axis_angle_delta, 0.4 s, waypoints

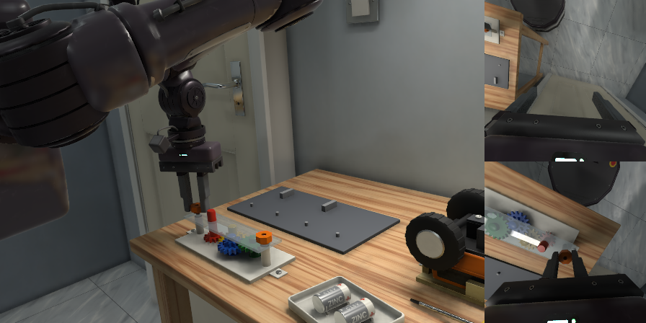R 412 -28 58, 0 0 -100, -34 94 0, 25. L 555 308 292, 0 0 -100, 0 100 0, 110. Base. Camera -135 -656 373, 71 65 -28, 65 -75 -9

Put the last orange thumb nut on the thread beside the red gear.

right position: -0.1 0.0 -0.1; rotation: -0.01 0.01 -1.00 2.6; gripper: 3.6
left position: 0.0 0.0 0.0; rotation: 0.36 -0.91 -0.21 0.1
base: 0.0 0.0 0.0
